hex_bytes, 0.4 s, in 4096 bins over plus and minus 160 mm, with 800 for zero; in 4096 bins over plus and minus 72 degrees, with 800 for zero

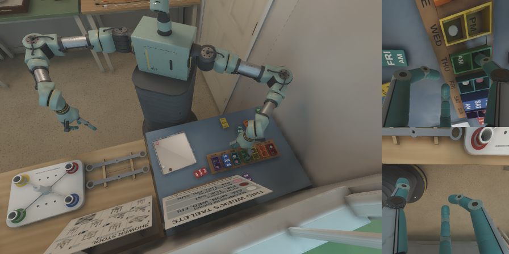R -532 860 444, 0 100 0, -98 0 21, 62, tips 0 -85 146, 13 8 147, -14 8 147. L 348 920 365, 0 100 0, 49 0 -87, 59, tips 0 72 147, 18 -10 133, -18 -10 133. Base. Camera 959, 7 88 47, 100 -7 0

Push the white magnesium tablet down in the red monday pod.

8008008008008008009208008008008008008008008008007FE8006B98008008009568008157FB800800800800800800800800800
